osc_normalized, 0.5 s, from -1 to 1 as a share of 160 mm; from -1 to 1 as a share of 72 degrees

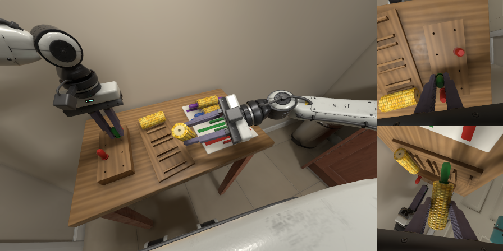R 376 -79 114, 15 93 -34, -94 3 -34, 42. L 470 140 79, 0 0 -100, -11 99 0, 17. Base. Head -16 49. Camera 145 -21 422, 64 -18 -75, -27 -96 0

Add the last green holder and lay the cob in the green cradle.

[-0.001, -0.004, -0.066, 0.026, 0.202, -0.070, 0.39, -0.032, -0.066, 0.641, -0.088, 0.009, 0.001, 0.99, 0.000, 0.000, 0.000, 0.000, 0.000]
